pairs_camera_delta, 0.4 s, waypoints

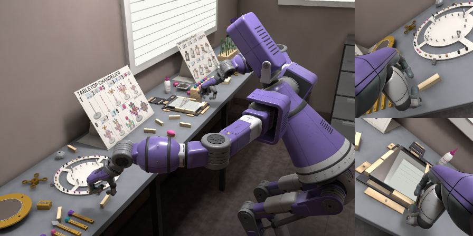R 171 -105 1942, 2 90 44, -88 -19 43, 11, tips 17 28 106, 18 66 108, 6 44 74, -10 41 66. L -259 270 1202, 3 89 45, 96 10 -26, 11, tips 18 -28 106, 18 -65 108, 7 -43 74, -10 -40 66. Base. Camera 827, -3 -89 -45

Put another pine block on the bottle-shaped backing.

R: position x=+2 y=-2 z=+0 rotation rx=+0.3 ry=+0.3 rz=-0.8 grip=+1 thumb thumb_x=+0 thumb_y=-1 thumb_z=+0 index index_x=+0 index_y=+0 index_z=+0 middle middle_x=+0 middle_y=+0 middle_z=+0 ring ring_x=+0 ring_y=+0 ring_z=+0 | L: position x=-3 y=+30 z=+39 rotation rx=-0.2 ry=-0.4 rz=-0.5 grip=+1 thumb thumb_x=+0 thumb_y=+1 thumb_z=+0 index index_x=+0 index_y=-1 index_z=+0 middle middle_x=+0 middle_y=+0 middle_z=+0 ring ring_x=+0 ring_y=+0 ring_z=+0 | base forward=+0 left=+0 turn_left=+0.0
